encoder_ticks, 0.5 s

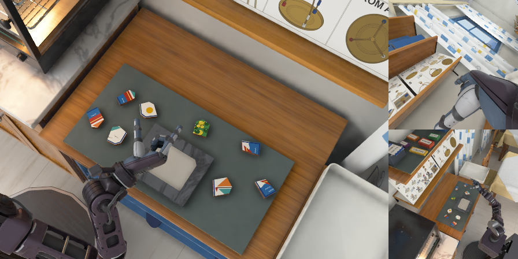R joints 21 54 26 136 31 -62 118, 459 -335 455, 86 48 15, 46 -87 18, 61, tips 13 -11 103, 13 89 104, 5 37 63, -9 34 56, -18 33 51. Torso joints 658. Base. Camera 206 -628 1402, 29 22 -93, 66 -75 3
2283,2666,2342,3593,2396,1345,3388,61,13,-11,103,13,89,104,5,37,63,-9,34,56,-18,33,51,658,0,0,2048

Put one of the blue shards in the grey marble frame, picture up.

2279,2665,2346,3590,2399,1349,3385,60,13,-10,103,13,89,104,5,37,63,-9,33,55,-17,33,50,658,-6,-60,2091
